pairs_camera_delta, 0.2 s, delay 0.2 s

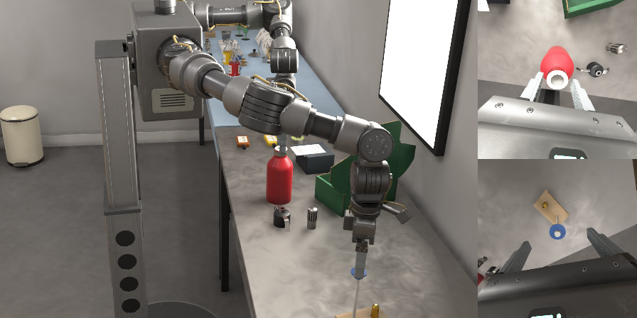R 277 226 1386, -1 90 44, -21 43 -88, 110. L 140 -45 1990, -1 90 43, 6 43 -90, 54. Base. Camera 1026, 1 -90 -43

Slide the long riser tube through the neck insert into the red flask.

R: position x=+1 y=+21 z=+9 rotation rx=-0.7 ry=+0.0 rz=+0.0 grip=-45 | L: position x=+0 y=+0 z=+0 rotation rx=-0.1 ry=+0.1 rz=-0.1 | base forward=+0 left=+0 turn_left=+0.0
